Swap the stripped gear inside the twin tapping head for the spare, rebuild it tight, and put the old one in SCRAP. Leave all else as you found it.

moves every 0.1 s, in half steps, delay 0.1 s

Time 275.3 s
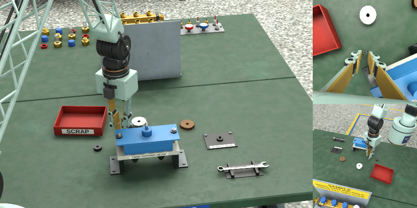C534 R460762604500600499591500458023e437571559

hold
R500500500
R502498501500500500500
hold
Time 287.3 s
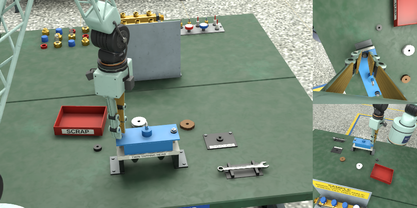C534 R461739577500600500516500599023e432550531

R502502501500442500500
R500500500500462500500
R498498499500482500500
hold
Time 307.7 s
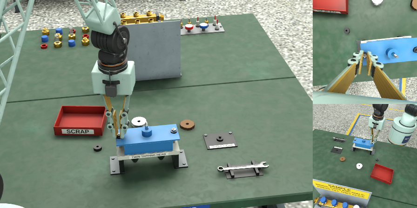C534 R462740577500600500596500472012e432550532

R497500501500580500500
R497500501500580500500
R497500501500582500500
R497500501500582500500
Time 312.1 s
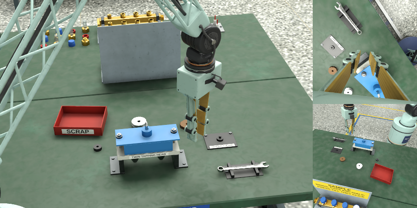C534 R530739569498600500441499420032e470565523

R592548488500462496500
R592552488502462494500
R590554487502462494500
R583556489500464496500
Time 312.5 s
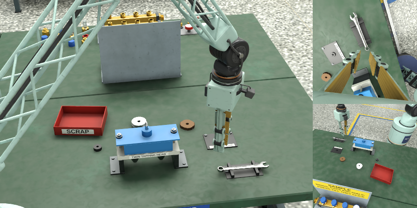C534 R549749567498600500466499406032e484577523

R567554491500462496500
R545548494502462494500
R525534497502454494500
R509518499501438496500
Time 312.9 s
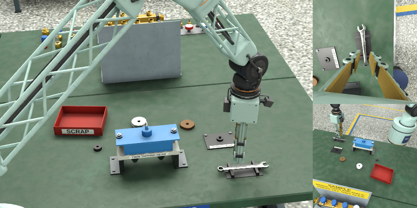C534 R560759565499600500496500400032e493587524

R500506500501424496500
R500500500501420496500
R500500500501420498500
R500502500498420499500
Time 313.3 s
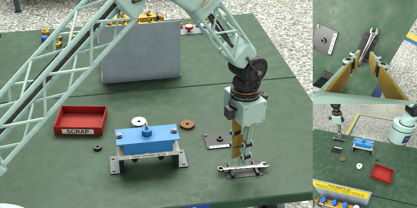C534 R560760565500600500553500415032e493587524

R500500500498422499500
R499500502500422500500
R500500500500420500500
R500500500500420500500
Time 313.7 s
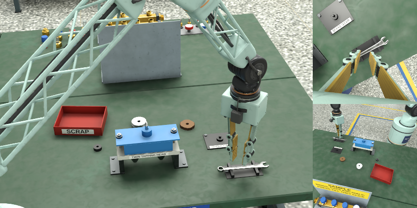C534 R560760565500600500592500461032e493587525

R500500500500420500500
R500500500500420500500
R500500500500420500500
R500500500500422500500
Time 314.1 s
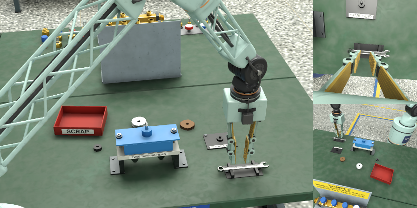C534 R560760565500600500598500521032e493587525

R500500500500422500500
R500500500500420500500
R500500500500420500500
R500500500500422500500
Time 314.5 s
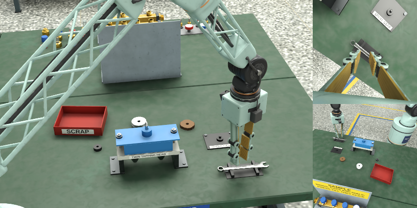C534 R560760565500600500568500573032e493587525

R500500500500420500500
R500500500500420500500
R500500500500422500500
R500500500500430500500
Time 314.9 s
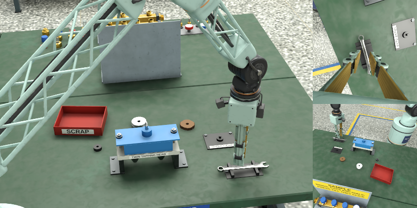C534 R560760565500600500514500599032e493587525

R500500500500446500500
R500500500500466500500
R500500500500486500500
hold
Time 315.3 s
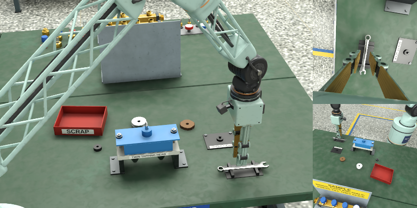C534 R560760565500600500486500599032e493587525

hold
R496516500500502500500
R493532502500504500500
R495544502500504500500
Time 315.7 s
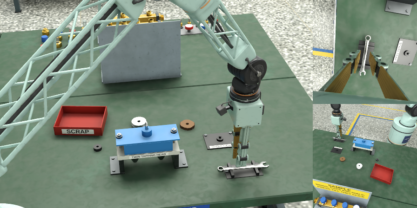C534 R559763565500600500487500599032e494589526

R499540502
R500528500
hold
hold
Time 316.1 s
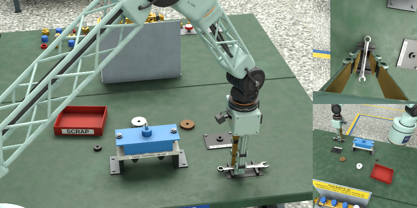C534 R559769566500600500488500599032e496592527

hold
R500500500500500500468
hold
hold
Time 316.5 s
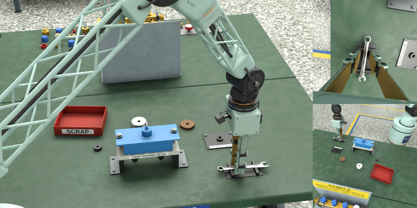C534 R559769566500600500488500599022e496592527

hold
hold
hold
R500498500
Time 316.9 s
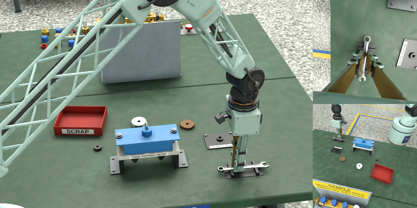C534 R559769566500600500488500599012e496592527

R500488500
R497476501
R477458500500496500500
R452448497500492500500
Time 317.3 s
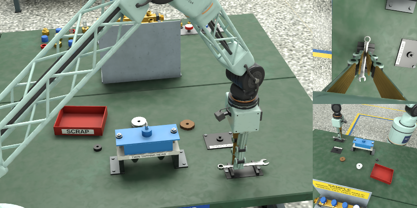C534 R557764566500600500487500599012e493588526

R429440496500492500500
R414444495499492502500
R406448494497490503500
R403450495496490505500
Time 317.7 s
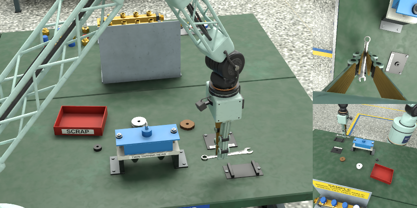C534 R540752565502600501480499598012e479573524

R401454496498490506500
R401456496498490506500
R401458495498490506500
R400458494499490504500
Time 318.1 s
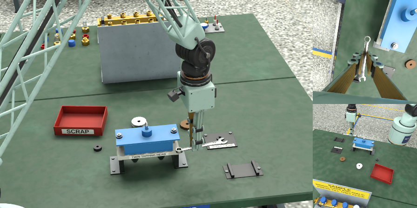C534 R518742564502600500473500596012e464560522

R400462494499490504500
R397464495498492506500
R398466498498492506500
R399466496498490506500
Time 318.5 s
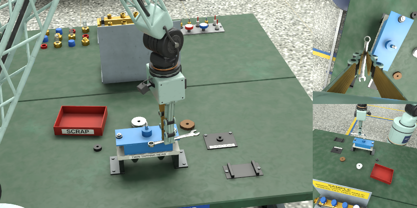C534 R496734563502600500467500594012e448550518

R395468494499490504500
R395472494500490504500
R394476496500490506500
R394478496500490506500
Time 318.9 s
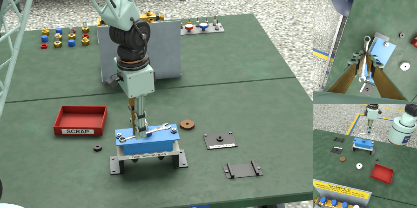C534 R473727561502600500460500592012e432542514

R394482496498492506500
R393488496499492504500
R393502496500490504500
R397516495500490506500
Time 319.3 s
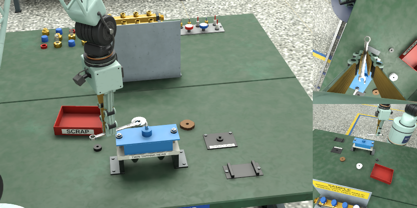C534 R450725561503600500454501589012e418537512

R420540497500490506500
R445558498500492506500
R474556501
R492540499500498504500
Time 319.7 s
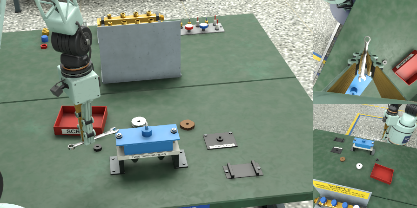C534 R437735560501600500449501586012e417541521

R500522500
hold
hold
hold
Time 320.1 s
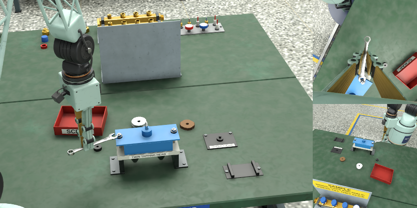C534 R437738560500600500449499586012e419543524

R500504506498506499500
R499506515498512499500
R497508518500514500500
R498506516500514500500
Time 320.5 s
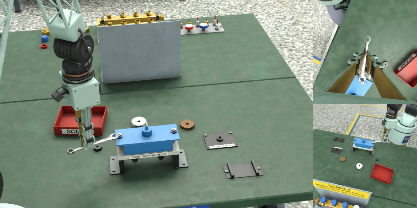C534 R437739563500600499455501589012e419544527

R501504513502510501500
R505502510
R507500503
R509500504503498499500
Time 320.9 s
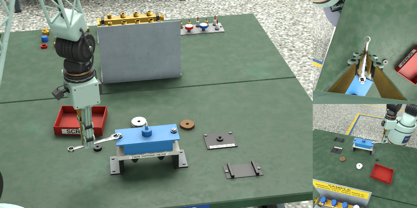C534 R438740565499600500459500591012e420545528

R507500503
R506500507
R509500510
R509500510
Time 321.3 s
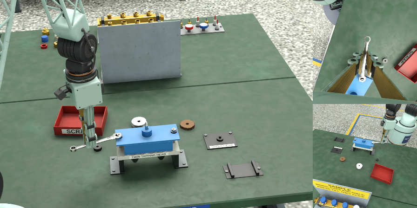C534 R440740566500600500459500591012e420545529

R507500505
hold
hold
R498498510501510498500
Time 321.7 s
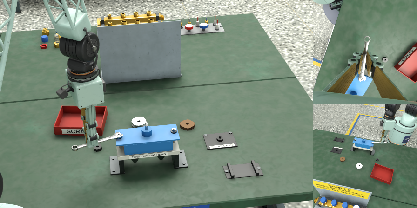C534 R440740566499600500459500591012e421545529

R495498518501518498500
R494500521501520498500
R496500522503522499500
R496500528504528501500
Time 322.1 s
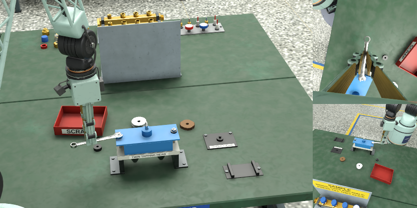C534 R439740570500600499473502596012e419546531

R496500533504532501500
R498502533503534499500
R499502536505534498500
R501500537506534500500
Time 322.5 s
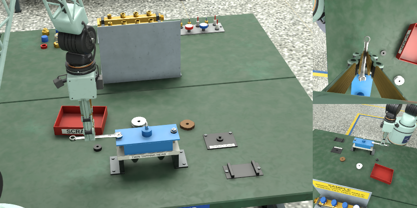C534 R438740576501600497498503600012e418547534

R504500536506534502500
R507500537506536500500
R510502536505536498500
R512500535507534498500
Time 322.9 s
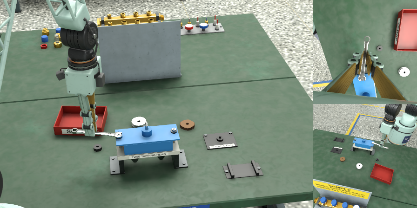C534 R438740582499600497524503597012e418549537

R514500535507534498500
R517500534507536498500
R519500535506536496500
R521500534506534496500
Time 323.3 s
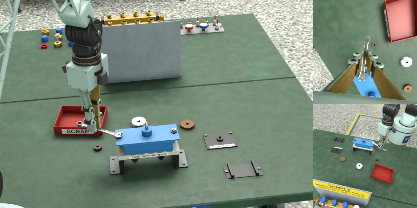C534 R440740588499600497549503587012e419551540

R524500533508536497500
R527500531506536496500
R527500530506534496500
R531500527506534496500
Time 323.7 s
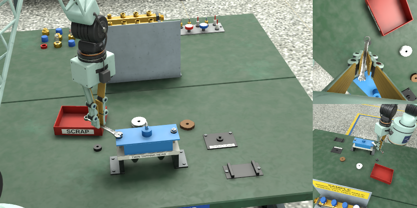C534 R444740593498600497570503572012e422553542

R533500525507536494500
R536500524507536494500
R536500522505534493500
R538500519505534493500
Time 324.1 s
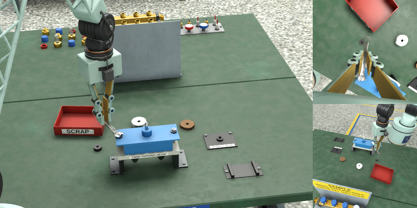C534 R449740597498600498586503551012e425555543

R540500518505536493500
R541500516505536493500
R543500512503534493500
R543500510503534493500
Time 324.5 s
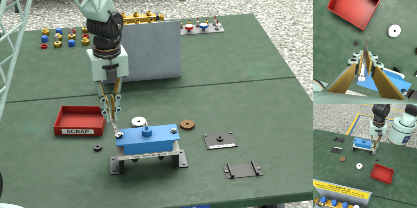C534 R455740600497600499596503527012e428556544

R545500506503536493500
R545500504503536493500
R545500500501534492500
R546500498500534494500
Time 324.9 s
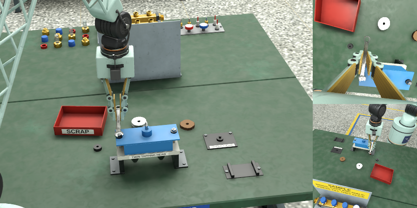C534 R461740600497600500600503500012e432557543

R547500494500534494500
R546500492499534491500
R545500489499534491500
R538500489498526493500
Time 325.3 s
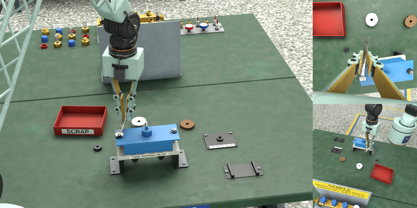C534 R467740600497600501597503474012e435558542

R530502488498516493500
R523502491497508492500
hold
R518500492498500493500
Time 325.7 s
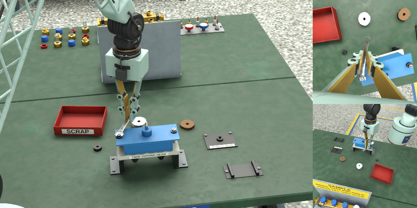C534 R469740599497600501594503466012e436558542

hold
R515500493
hold
R521500491498502493500
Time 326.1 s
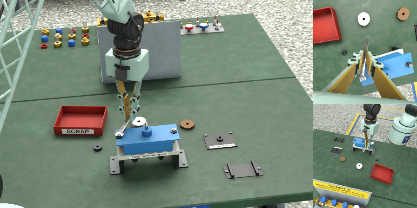C534 R469740599497600501594503466012e436558542

R524500488498506493500
R523500490498506495500
hold
hold
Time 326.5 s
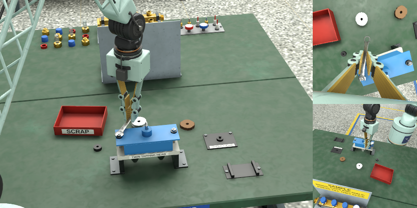C534 R470740599497600501592503462012e437558541

R521500489498502493500
R524500488498506495500
R522500487498506495500
hold
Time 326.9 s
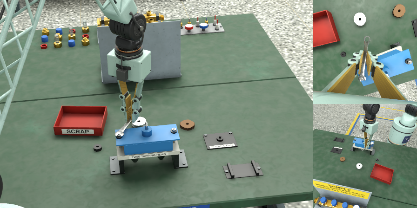C534 R471740598497600501590503458012e437558541

hold
R519502488498502495500
R522500487498506495500
R522500487498506493500
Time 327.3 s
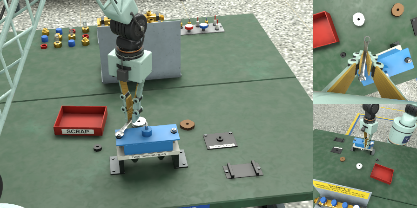C534 R472740598497600502589503455012e438558541

hold
R517502489496498494500
hold
hold
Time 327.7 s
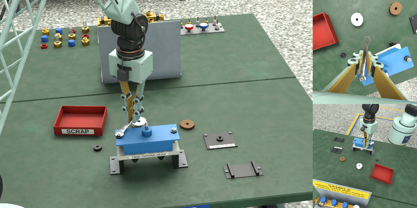C534 R472740598497600501588503453012e438558541

R520500486498502493500
R523500485498506495500
R520500486498506495500
R518500487
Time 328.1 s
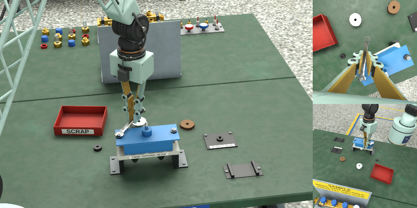C534 R473740597497600502586503449012e439558540

hold
hold
R518500486496502494500
R521500484496506494500
R521500484496506494500
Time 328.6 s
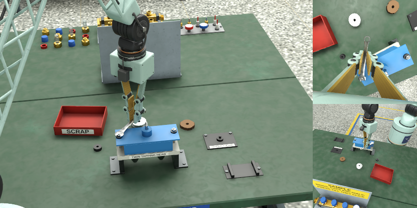C534 R474740597497600502585503448012e439558540

hold
hold
R518500486496504494500
R521500484496508494500
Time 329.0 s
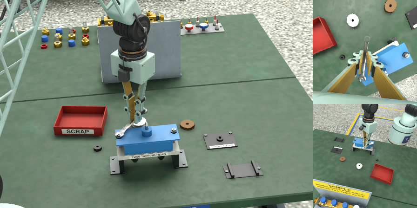C534 R474740597498600502584503445012e439558540

R521500484
hold
hold
R519500484496504494500
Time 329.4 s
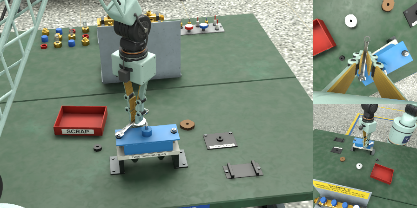C534 R475740596498600502582503443012e439558540

R522500483496508494500
hold
hold
R505500493496496494500
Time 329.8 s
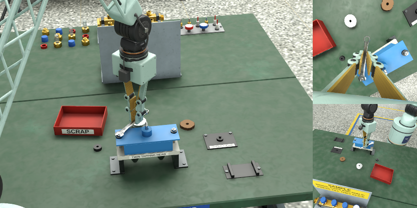C534 R475740596497600502581503441012e440558540

R492500503496490494500
R493500506498490495500
R500500506
R505500510
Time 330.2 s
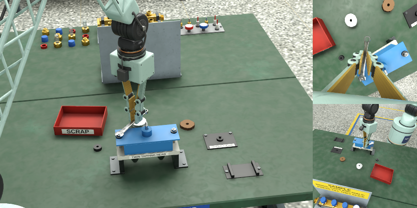C534 R474740597500600500583500445012e438558541

R506500517
R507498522
R507492522
R504478512
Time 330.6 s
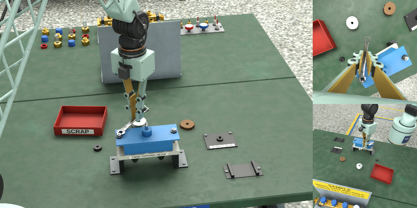C534 R475739601500600500584500446012e438559543

R505462504
R518446503500498500500
R538440506500494500500
R564450512499494502500
